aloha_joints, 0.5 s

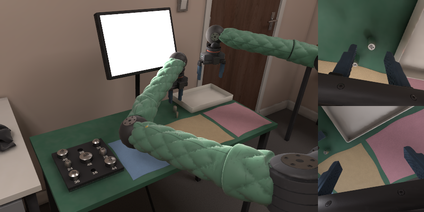R joints 98 18 -87 76 95 -97 59, 893 29 202, 0 0 -100, 0 -100 0, 110. L joints 76 32 -65 79 74 -104 58, 928 194 74, 0 0 -100, 27 -96 0, 49. Torso joints 474. Base. Camera -248 696 727, 83 -29 -48, -31 -95 4
[1.319, 0.554, -1.135, 1.388, 1.290, -1.814, 1.018, 0.45, 1.707, 0.316, -1.521, 1.332, 1.666, -1.686, 1.024, 1.00, 0.474, 0.000, 0.000, 0.000]

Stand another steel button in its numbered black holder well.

[1.306, 0.554, -1.137, 1.388, 1.282, -1.801, 1.017, 0.42, 1.707, 0.316, -1.521, 1.331, 1.666, -1.686, 1.024, 1.00, 0.474, 0.000, 0.000, 0.000]
